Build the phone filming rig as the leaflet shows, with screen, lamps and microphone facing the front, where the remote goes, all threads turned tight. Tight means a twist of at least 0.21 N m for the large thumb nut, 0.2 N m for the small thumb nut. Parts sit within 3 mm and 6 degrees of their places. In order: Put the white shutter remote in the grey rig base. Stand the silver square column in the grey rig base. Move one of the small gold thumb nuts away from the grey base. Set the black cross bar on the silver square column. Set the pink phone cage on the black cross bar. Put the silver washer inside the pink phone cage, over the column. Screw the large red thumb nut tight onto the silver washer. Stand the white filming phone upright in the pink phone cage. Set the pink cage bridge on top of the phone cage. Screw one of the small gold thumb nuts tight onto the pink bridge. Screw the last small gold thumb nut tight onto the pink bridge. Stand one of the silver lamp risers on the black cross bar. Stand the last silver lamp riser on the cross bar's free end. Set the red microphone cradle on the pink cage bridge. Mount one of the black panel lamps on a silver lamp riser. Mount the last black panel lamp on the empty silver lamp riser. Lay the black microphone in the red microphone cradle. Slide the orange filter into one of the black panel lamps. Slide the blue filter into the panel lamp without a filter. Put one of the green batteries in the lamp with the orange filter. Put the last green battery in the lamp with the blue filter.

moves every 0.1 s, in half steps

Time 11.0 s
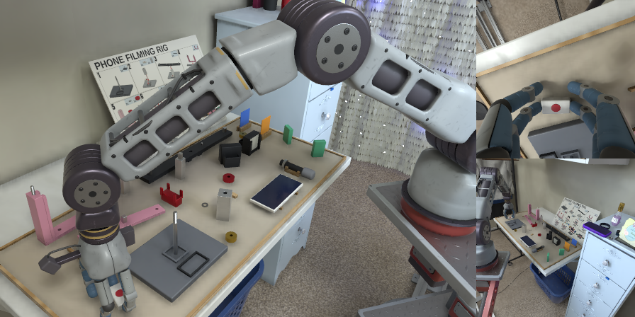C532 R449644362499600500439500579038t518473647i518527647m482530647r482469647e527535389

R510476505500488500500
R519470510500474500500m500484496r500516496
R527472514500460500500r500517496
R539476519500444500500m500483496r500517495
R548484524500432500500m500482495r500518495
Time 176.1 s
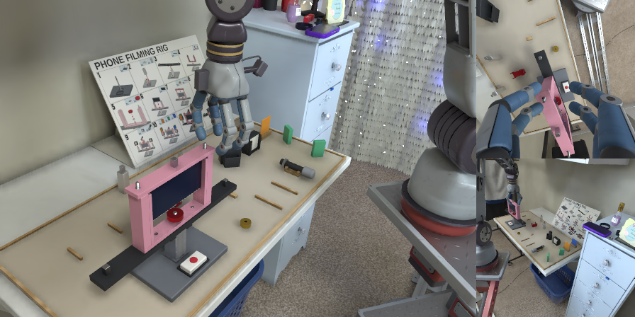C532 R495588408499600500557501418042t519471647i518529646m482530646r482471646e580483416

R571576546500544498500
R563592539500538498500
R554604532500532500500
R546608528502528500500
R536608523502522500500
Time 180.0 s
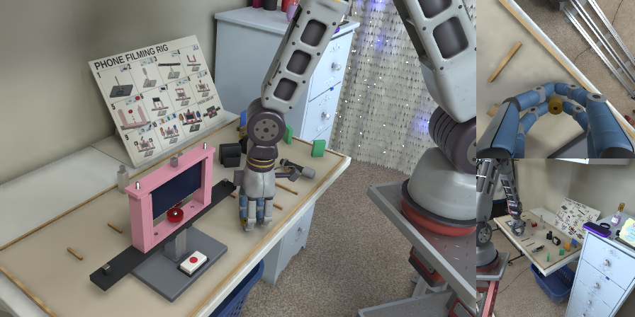C532 R514646420499600500519500402000t519492643i518506642m482517646r482482646e553497420

Rt500494503i500509503m500496499r500504499
Rt500496502i500505502m500493498r500507498
R500496500t500503499i500496498m500487495r500514495
R500488498t500507497i500490496m500483493r500517493
R500472498
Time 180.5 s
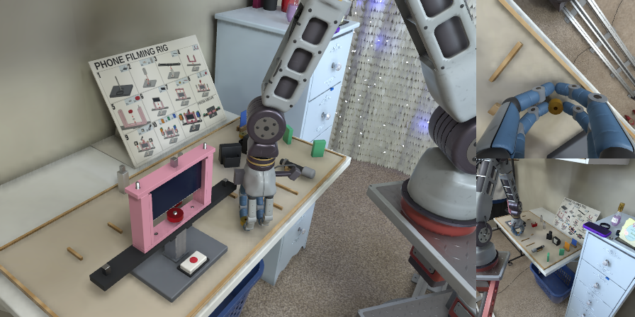C532 R514645420500600500519500402000t519491644i518507642m482517646r482482646e554497420

R500456500i500496499r500516494
R500438500t500499500i500502501m500488496r500511496
R498424500t500494502i500509503m500496499r500504499
R494410496i500508503
R490404493t500499501i500501501m500490497r500510497
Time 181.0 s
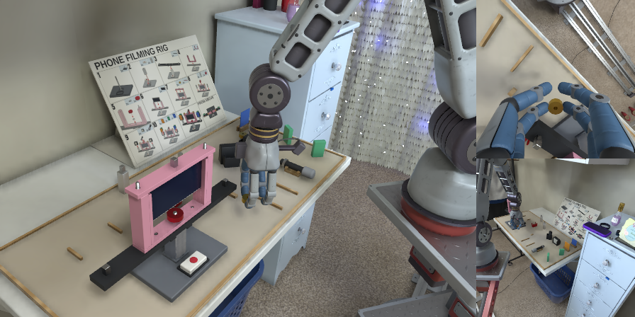C532 R514627419499600500519500402009t519487645i518512645m482518647r482482646e567488420

R485400485500498500500t500506498i500491497m500484494r500516494
R476396478500496500500t500507497i500490495m500483493r500517493
R466392469500494498500i500493497r500516494
R461390465500494498500t500501499i500498499m500485494r500515494
R453396456500492500500t500495502i500507503m500494498r500505498
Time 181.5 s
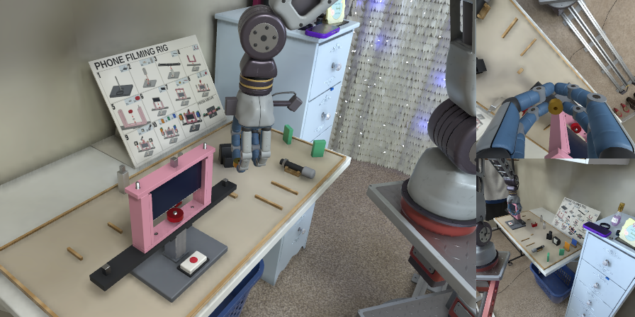C532 R506599413499600500523500403000t519492643i518506642m482517646r482482646e582482418

R446404452500492500500t500494503i500508503m500496499r500504499
R434424443500490500500t500497502i500505502m500493498r500507498
R427440434500490500500t500504498i500496498m500487495r500514495
R418464423500488500500t500507497i500490496m500483494r500517494
R410480419500486500500m500484493
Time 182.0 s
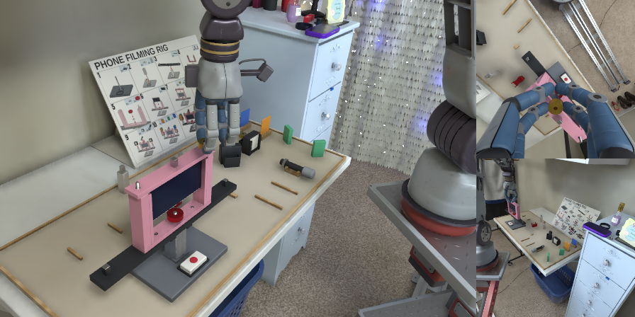C532 R489583396499600501532501405000t519492643i518506642m482517646r482482646e577484413

R406492414500486500500i500496498r500516494
R410498417498486502500t500499501i500501501m500488496r500512496
R421504428498488502500t500494502i500509503m500496499r500504499
R434510441500490502500i500508503
R453512458500494500500t500499500i500502500m500491497r500509497
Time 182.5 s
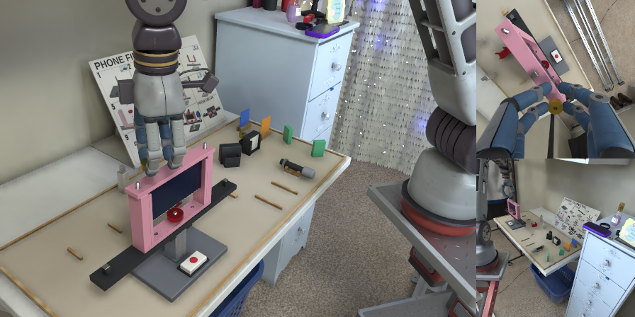C532 R469584378499600501542501409009t519487645i518512645m482518646r482481646e558495403

R470512474500496500500t500505498i500493497m500485495r500515495
R487508489t500507498i500490496m500484494r500517494
R496506494t500505498
Ri500497499r500516494
Rt500496502i500506503m500493498r500507498
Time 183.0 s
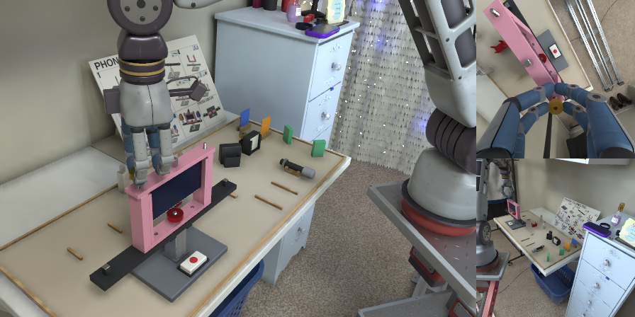C532 R466585376499600501543501410000t519492643i518506642m482517646r482482646e554499401

Rt500494502i500508503m500496498r500504498
Rt500496501i500505502m500494498r500506498
Rt500502499i500497499m500488496r500512496
R500502500t500506497i500491496m500484494r500516494
R498506500t500506498m500484494r500516494
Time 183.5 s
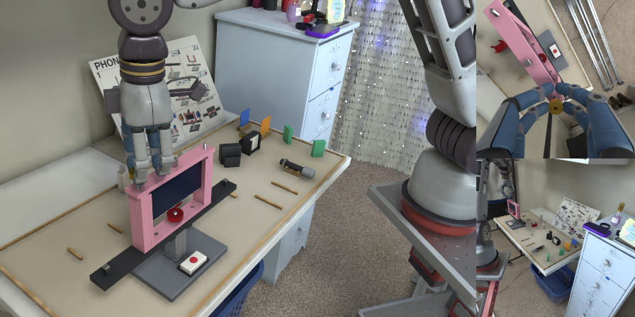C532 R466586376499600501543501410000t519492643i518506642m482517646r482482646e554498401

R498510500m500484494r500516494
R500516500498500500500t500499501i500501501m500488496r500512496
R502516500t500494502i500508503m500496499r500504499
R500516502i500508503
R500510500t500499500i500502500m500491497r500509497
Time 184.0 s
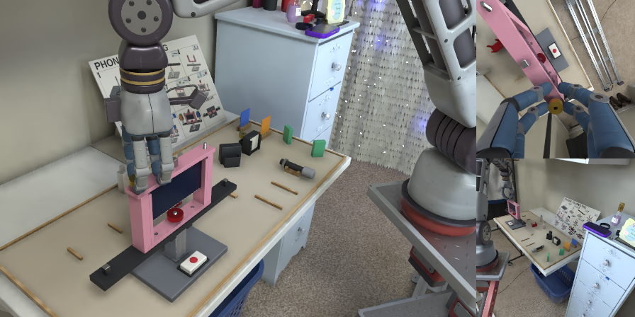C532 R466589376499600500543500410009t519487645i518512645m482518647r482482646e553499401

R500506500t500505498i500493497m500485494r500515494
Rt500507497i500490496m500483493r500516494
Ri500493497
hold
Rt500499501i500501501m500488496r500511496
Rt500495502i500506502m500493498r500507498
Rt500489503i500513504m500501500r500499500
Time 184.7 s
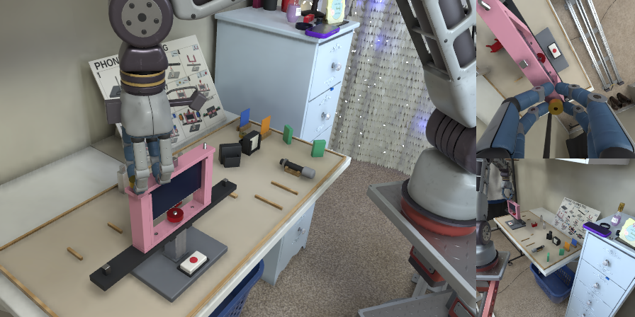C532 R466589376499600500543500410001t519490644i518507643m482517646r482482646e553499401

Rt500485503i500517504m500507501r500493501
Ri500514503m500507501r500493501
Rm500506500r500494500
Rr500497500
Rm500501500r500499500
R498500500
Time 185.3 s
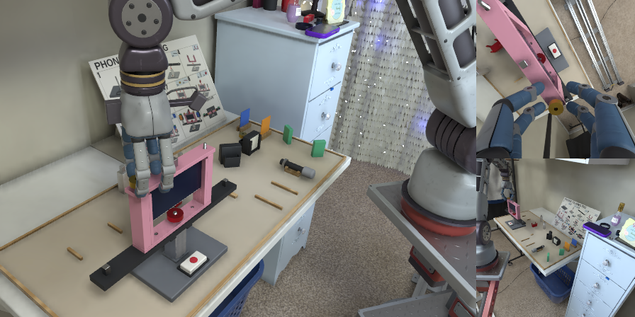C532 R466590376499600500543500410033t519476647i518524647m482525647r482475647e553499401

R494500498500500502500
R490498495500498504500
R483498493498498506500
R475498490495498508500
R471498488495496510500
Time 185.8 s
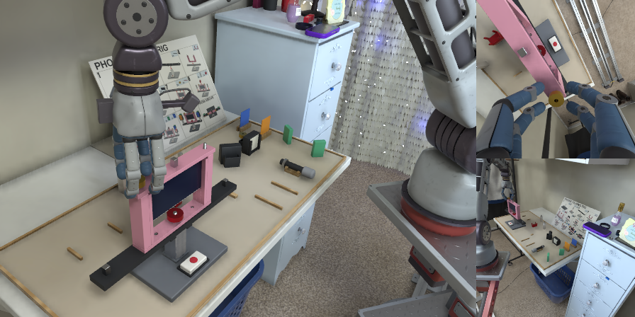C532 R463589374496600498544500410033t519476647i518525647m482525647r482475647e552500401

R475496486495488510500
R483496485495462508500
R493498487496434504500
R503500488498410502500
R509500491500400500500
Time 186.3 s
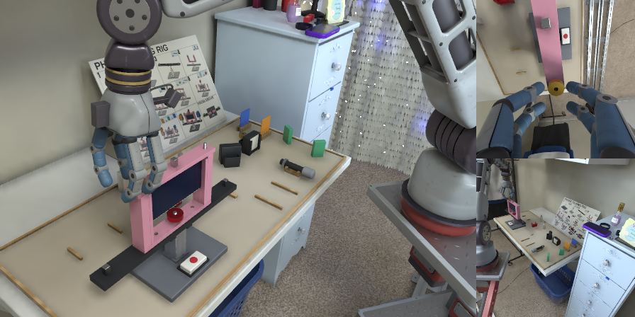C532 R459589371493599492576500435033t519476647i518525647m482525647r482475647e551501401

R511500493500416500500
R508500499500442500500
R504500500498470500500
hold
R500500500500498500500
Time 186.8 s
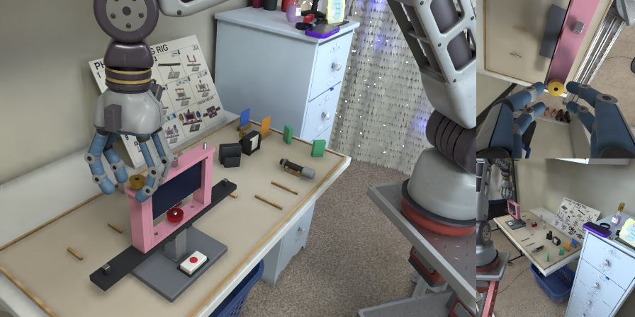C532 R461589370497599490597500475033t519476647i518525647m482525647r482475647e550502401

hold
hold
Rt500504500i500496500m500496500r500504500
Rt500506500i500494500m500492500r500507500
Rt500506500m500494500r500505500
Rt500506500i500494500m500494500r500505500
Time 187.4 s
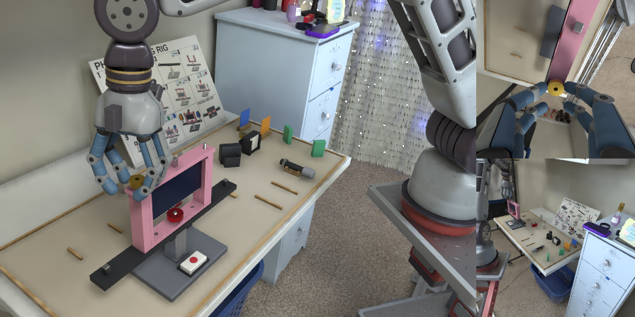C532 R461589370497599490597500475023t519481647i518520647m482519647r482480647e550501401

Ri500494500m500495500r500505500
Rt500503498i500495498m500495498r500504498
Rt500508496i500488495m500490495r500510496
Rt500513495i500482492m500485493r500515494
R496500502500526500500t500513495i500481492m500487494r500513494
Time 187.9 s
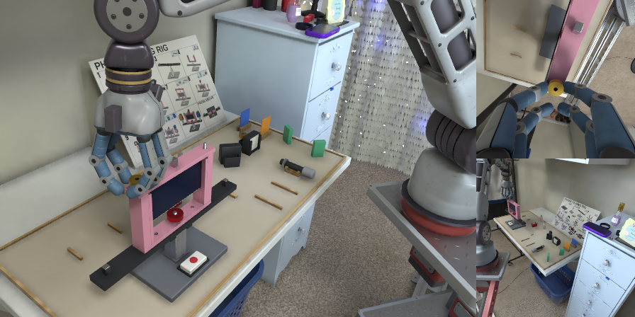C532 R461589370497599490597500475019t519483646i518518647m482510644r482489644e550501401

R492502503500570500500t500514495i500481492r500509496
R487502507500606500500
R487502509500620500500t500513495m500494498r500506498
R491502513500624500500
R493500513500624500500
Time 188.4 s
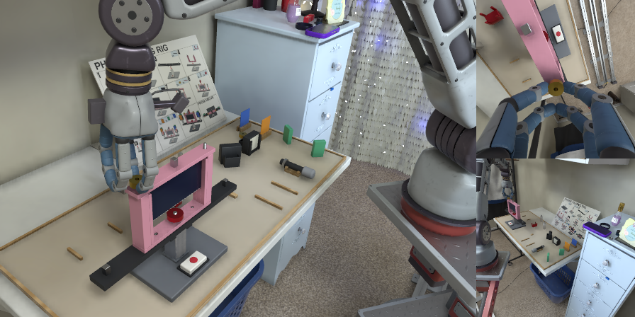C532 R458589372490599495546500411018t519484646i518518646m482505642r482493643e551501401

R497500516500624500500t500511495i500483493m500495498r500505498
R499502516500624500500
R503500514502624500500t499511496i500484494m500497498r500504498
R507500515502624500500m500496498
R509500513500624500500t500513495i500483493m500495497r500506497
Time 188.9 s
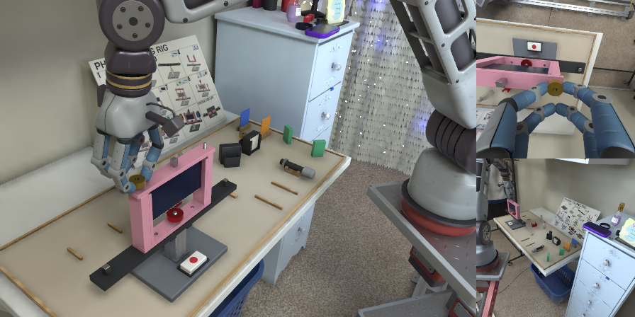C532 R459589376491599506444500417018t518483647i518517646m482506642r482493643e551501399

R511500511500624500500
R513500509500626500500m500495498r500505498
R516500505500626500500
R516500501500624500500
R516500497500624500500
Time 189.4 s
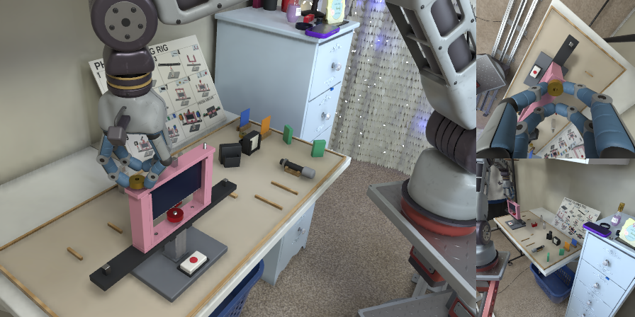C532 R463589378501599510400500510018t519483647i518517646m482506642r482493643e549503399

R515500493500624500500
R513500491500624500500
R511500489500624500500
R509500487500624500500
R505500484500624500500
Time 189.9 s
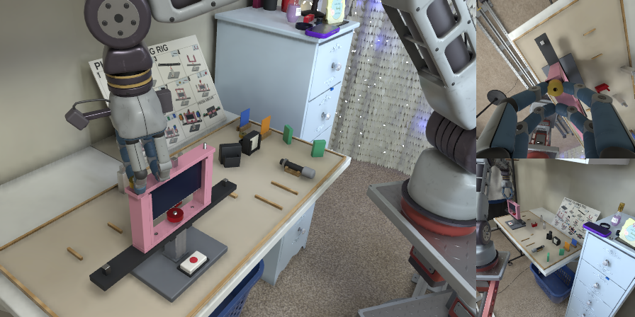C532 R466589376509600504461500592018t519483647i518517646m482506642r482493643e548504399

R501500484500624500500
R497500484500624500500
R495500484500624500500t500512495i499484494
R491500485500624500500
R489500487500624500500
